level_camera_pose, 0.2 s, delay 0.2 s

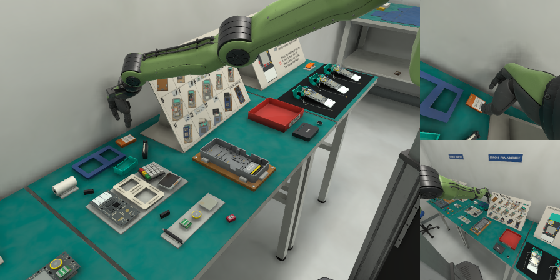R -272 537 882, 3 100 3, -70 0 72, 27, tips 15 18 124, 15 76 126, 6 43 74, -10 41 66. Base. Camera 1443, 0 57 82, 100 0 0
R432634470503600503430500572027t500500500i500500500m500500500r500500500 B500500500

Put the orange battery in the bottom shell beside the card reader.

R432636471503600503430500572027m501500500
